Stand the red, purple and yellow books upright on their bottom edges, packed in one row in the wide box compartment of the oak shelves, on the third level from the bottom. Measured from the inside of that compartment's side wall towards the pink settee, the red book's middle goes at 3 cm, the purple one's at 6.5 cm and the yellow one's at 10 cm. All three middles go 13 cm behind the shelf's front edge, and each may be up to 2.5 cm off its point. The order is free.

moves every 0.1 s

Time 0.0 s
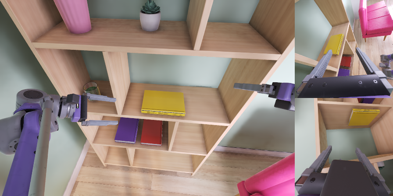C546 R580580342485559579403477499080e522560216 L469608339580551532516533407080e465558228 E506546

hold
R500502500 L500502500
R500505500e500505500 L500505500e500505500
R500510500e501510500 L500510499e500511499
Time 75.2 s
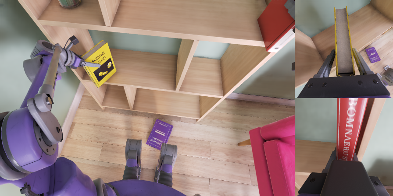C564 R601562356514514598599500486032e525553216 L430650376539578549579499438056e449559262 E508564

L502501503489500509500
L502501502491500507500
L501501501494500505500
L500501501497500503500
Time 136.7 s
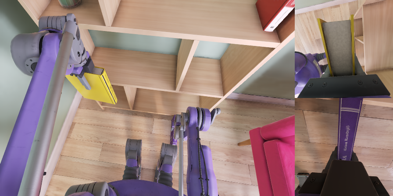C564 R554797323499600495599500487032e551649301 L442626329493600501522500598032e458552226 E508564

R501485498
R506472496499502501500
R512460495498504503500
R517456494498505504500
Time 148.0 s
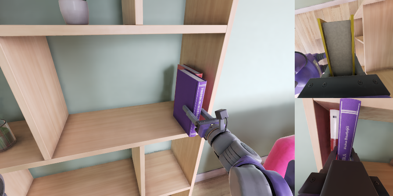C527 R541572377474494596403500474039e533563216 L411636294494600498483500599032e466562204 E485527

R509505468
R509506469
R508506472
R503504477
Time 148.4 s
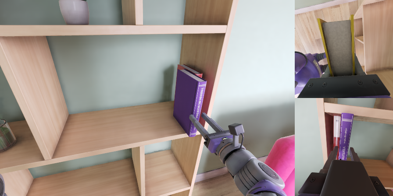C527 R545575364474494596403500474039e527566206 L411636294494600498483500599032e466562205 E485527

R497501482
R491500490
R488500497
R489500504
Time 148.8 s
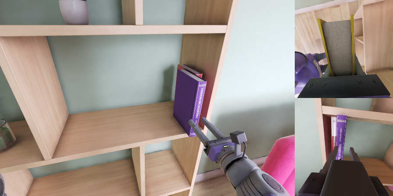C527 R542575359474494596403500474039e526568200 L411636294494600498483500599032e466562205 E485527

R493500510
R495500515
R495500518
R495499520
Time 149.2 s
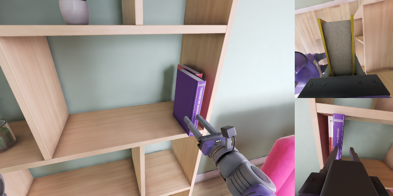C527 R539575365474494596403500474039e530566204 L411636294494600499483500599032e466562205 E485527

R495500521
R495500520
R495500520
R494500521
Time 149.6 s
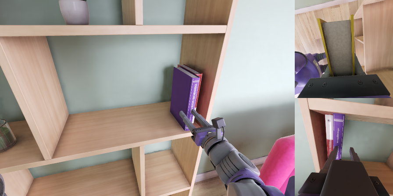C527 R537575373474494597403500474039e534564212 L411636294494600499483500599032e466562205 E485527

R494500520
R496500516
R497500511
R500500500
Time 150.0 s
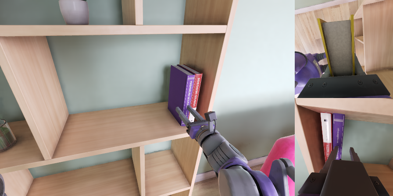C527 R534575380474494596403500474039e536562218 L411636294494600499483500599032e466562205 E485527

R504500487
R505500484
hold
hold
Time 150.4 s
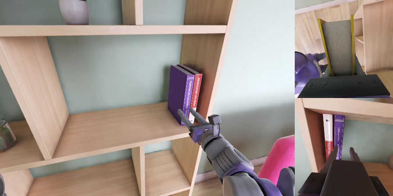C527 R536575376474494596403500474039e535563214 L411636294494600499483500599032e466562205 E485527

hold
R500499499
R500499497500500501531 L502497500
R501500492 L508493503500502500500
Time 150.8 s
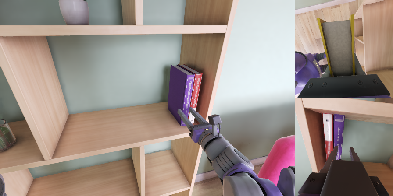C527 R535575376474494596403500474039e535563214 L411636294494600498483500599032e466562204 E485527

R500502483501499500500 L515489507500504501500
R496507469501496500500 L526484511501507502500
R492514459501493501500 L535479515501510502500
R488522456502490501500 L538477516501511501500
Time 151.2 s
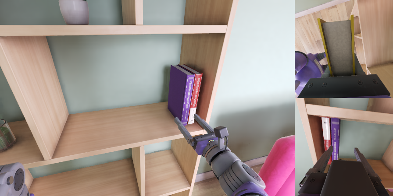C527 R534578364469493595405500469070e532566204 L422630298490600500493500600032e463562201 E485527

R484528458503487502500 L538477518500511501500
R482530458503486502500 L539477518500511501500
R482530458502485502500 L539477517501510502500
R482530457502484502500 L539477517501510502500
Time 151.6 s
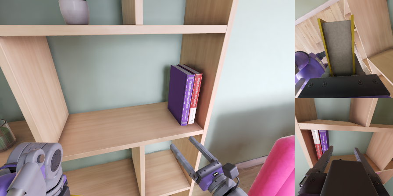C527 R527590345452488587413499451070e526570196 L439621306487599502509499600032e457561202 E485527

R482530457502484501500 L539477518501511501500
R481528456502483501500 L539477518501511501500
R479525456502482501500 L539477517501511501500
R476520459501481500500 L539477517500511502500
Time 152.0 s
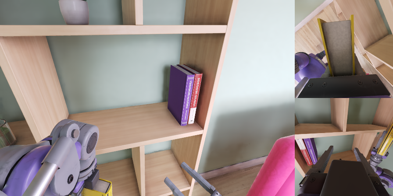C527 R518603326433484572427499432070e521572195 L456611314485599505526499597032e452562210 E485527

R473514464500481499500 L538478517500511502500
R473509473500483498500 L539478517501511501500
R476505482500486498500 L538478516501510501500
R483501491500490499500 L536479516500510502500
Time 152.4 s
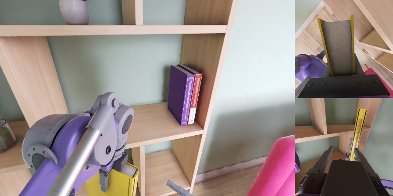C527 R507607314417485554445500416070e523571195 L472602321483598509541499591032e453563221 E485527

R490500496500494499500 L532481514500509502500
L523486510501506501500
R499499499500499500500 L513491505500503500500
L505495502
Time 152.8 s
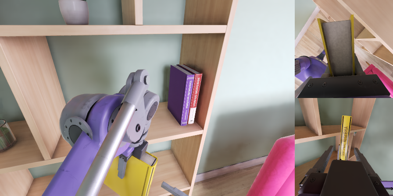C527 R504607313414486550450500413070e525570196 L483597326482598510550500587032e458565231 E485527

L502497501500501500500
hold
L500498499
hold
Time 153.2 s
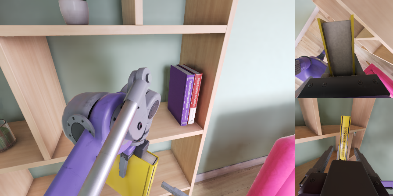C527 R504607313414486549450500413070e525570196 L483596326482598510550500586032e458566231 E485527

hold
R500501500
hold
hold
R499500500 L501498499
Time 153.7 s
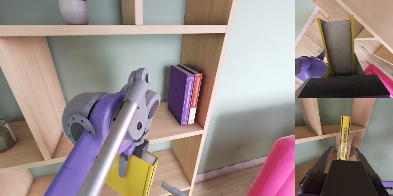C527 R504607313414486549450500413070e525570196 L483596326482598510550500586032e458566231 E485527

R497499502 L504498498
R494498504 L507498496
R490498507 L511499493
R486497508 L514500491
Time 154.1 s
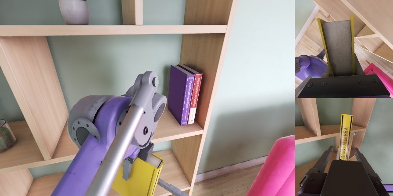C527 R501607316414486549450500413070e528569196 L487597324482598510550500586032e458565230 E485527

R485497508 L516500491
R487498508 L515500492
R490498506 L511499493
R494499504 L507499495
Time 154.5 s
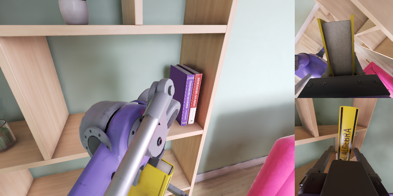C527 R496606318414486549450500413070e534568197 L492598321482598510550500586032e457565229 E485527

hold
R499500500
hold
hold
R500500500500500500460
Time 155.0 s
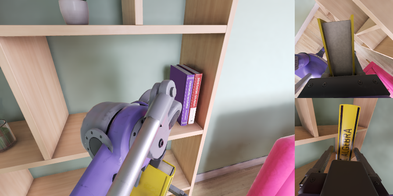C527 R495606319414486549450500413070e535568197 L493598320482598510550500586032e457565229 E485527

R500500500500500500460
R500500500500500500460
R500500499500500500460
R500500499500500500460
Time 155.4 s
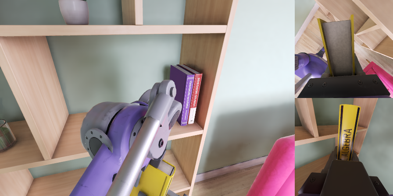C527 R495606319414486550450500413032e535568197 L493598320482598510550500586032e457565229 E485527

R500500500500500500490
R500500500500500500490
R500500500500500500490
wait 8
L500500500500500500528
hold
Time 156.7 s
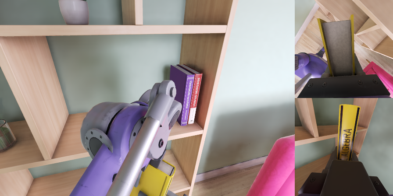C527 R495606319414486550450500413032e535568197 L493598320482598510550500586032e457565229 E485527

hold
hold
hold
hold
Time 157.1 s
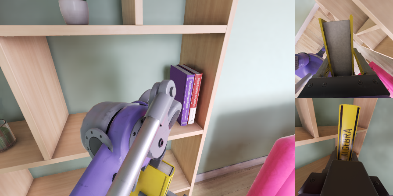C527 R495606319414487550450500413032e535568197 L493598320482598510550500586060e457565229 E485527

hold
hold
R503499498 L498492501500500500520
R506500497 L495483503
R507501496 L487474507
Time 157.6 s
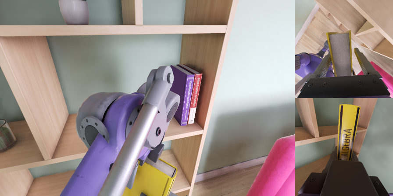C527 R497607318414487550450500413032e534568197 L491593321482598510550500586077e458565231 E485527

R510502495 L480468510
R522506489 L472469510500499500500
R534505487501502501500 L465475507
R532487499500507501500 L460486498501497500500
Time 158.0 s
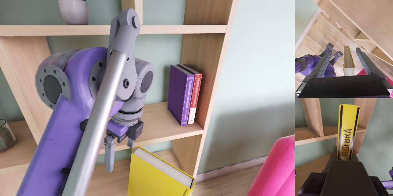C527 R508609314415487551448500415032e524569198 L478581325482598510549500587080e463570241 E485527

R525466515500511501500 L458496488501495501500
R518454522501512501500 L457502482500495501500
R516450525501513501500 L457504481500495500500
R515450525500513501500 L458506480500494500500
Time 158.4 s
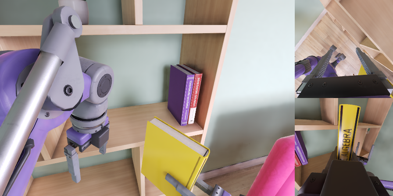C527 R516590324426488567433500426032e516575192 L459582318482598509542500591080e456565229 E485527

R515451524500513501500 L459507478500494501500
R515455529501514501500 L460509478500495501500
R514459534500515501500 L461511477500495501500
R512467541499515500500 L462512476500494501500
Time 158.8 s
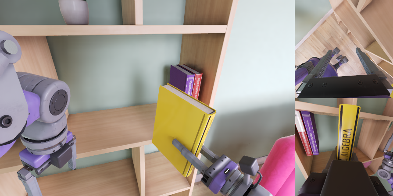C527 R522572337442490581419499442032e517575190 L442587308481598507534500594080e454562214 E485527

R510476547499515499500 L464513475500494500500
R508486552499514499500 L467513476500495500500
R506492553498514499500 L470512478500496501500
R506496552498513498500 L478509484500497501500
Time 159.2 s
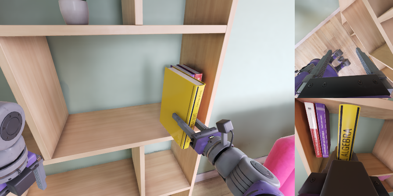C527 R526567360461494592408499461032e531568199 L428592298480598506527500596080e458561202 E485527

R505500549498512498500 L487505490
R505505542498509499500 L494502496
R505508532498507499500 L498501499500499500500
R508508520 L499500499
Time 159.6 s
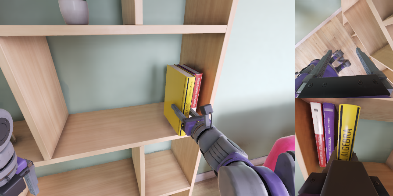C527 R528569377474499596404500474032e537563212 L426593296480598506526500597080e460561200 E485527

R509508510501501500500
R508506504
R504502501
hold
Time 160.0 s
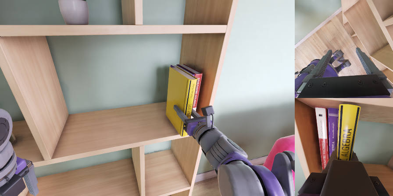C527 R531572378474499596404500474032e537563215 L425593296480598506526500597080e461561200 E485527

hold
R500499500502501500500
hold
R500498499
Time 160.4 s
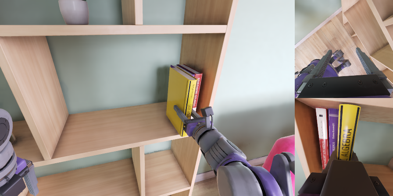C527 R531572379475498597403500475032e537563215 L425593296480598506526500597080e461561200 E485527

hold
hold
L500500500
R500497499
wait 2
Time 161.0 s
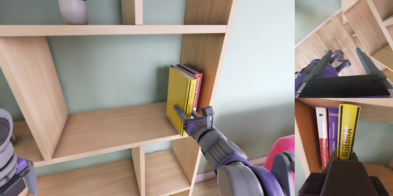C527 R531572378475498597403500475032e537563215 L425593296480598506526500597080e460561201 E485527

hold
R501500500
R502502500
R502503501
R502503501
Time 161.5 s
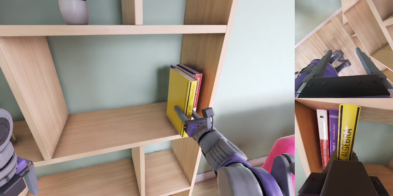C527 R531573379475498597403500475032e537563215 L425593296480598506526500597080e460561200 E485527

R501503500
R501504499
R500504499
R500504500
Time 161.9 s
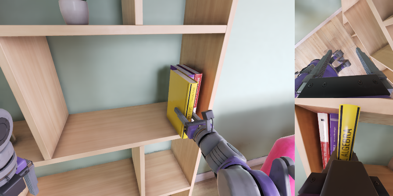C527 R532575379475498597403500474032e537563216 L425593296480598506526500597080e460561201 E485527

R500499500
hold
hold
hold
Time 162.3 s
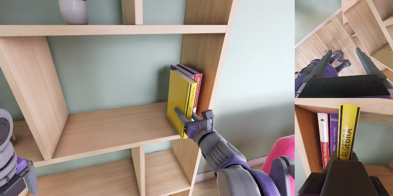C527 R532575379475498597403500475032e537563216 L425593296480598506526500597080e460561201 E485527

hold
hold
hold
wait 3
R500500500500500500510
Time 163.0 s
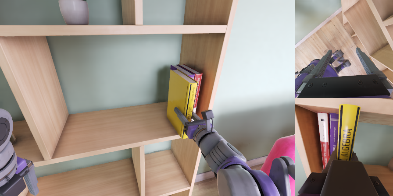C527 R532575379475498597403500475032e537563216 L425593296480598506526500597080e460561201 E485527

R500500500500500500507
hold
hold
hold
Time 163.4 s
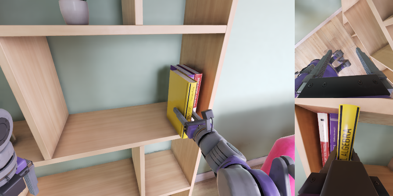C527 R532575379475499597403500475039e537563216 L425593296480598506526500597080e460561201 E485527

hold
R501501496
R504502486
R507504476
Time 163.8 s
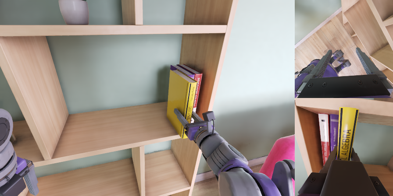C527 R533575376475498597403500475039e536563213 L425593296480598506526500597080e460561201 E485527

R508505469
R508505468
R507504471
R504504476
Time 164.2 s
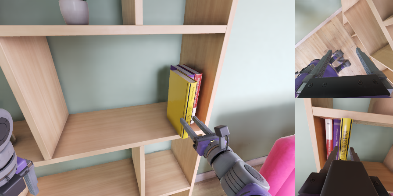C527 R536577363475498597403500475039e531567201 L425593296480598506526500597080e460561201 E485527

R499502482
R493500488
R488500495
R487500502
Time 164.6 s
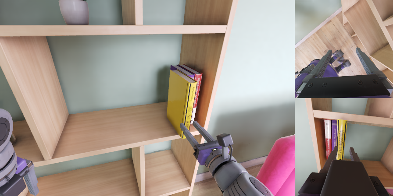C527 R534578357475498597403500475039e532569195 L425593296480598506526500597080e461561201 E485527

R491500508
R495500513
R495500518
R494500521
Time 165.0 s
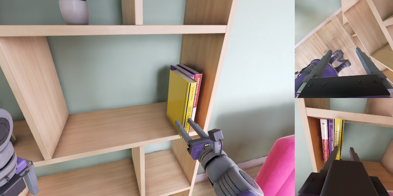C527 R531577361475498597403500475039e536567199 L425593296480598506526500597080e461561201 E485527

R494501522
R494501521
R495500521
R494500521
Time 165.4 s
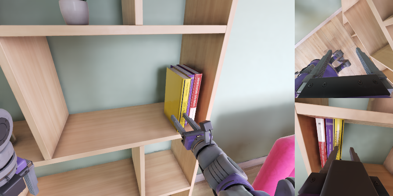C527 R528578372475498597403500475039e538564208 L425593296480598506526499597080e460562201 E485527

R494500521
R495500518
R497500514
R499500504
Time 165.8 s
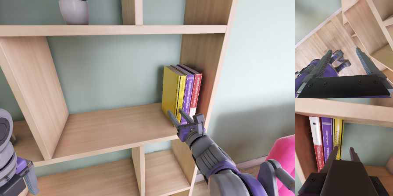C527 R526578379475498597403500475039e539562216 L425593296480598506526500597080e460561201 E485527

R502500491
R504500484
R503500489
R501500497
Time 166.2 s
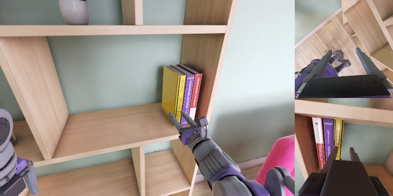C527 R527578375475498597403500475039e539563212 L425593297480598506526500597080e460562201 E485527

hold
hold
hold
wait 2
R500501501
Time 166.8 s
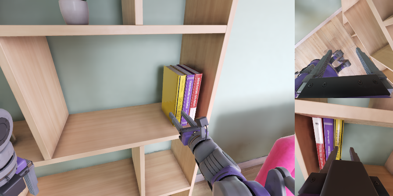C527 R527578375475498597403500475039e539563211 L425593296480598506526500597080e460561201 E485527

hold
R500500500
hold
R500500499500499500540
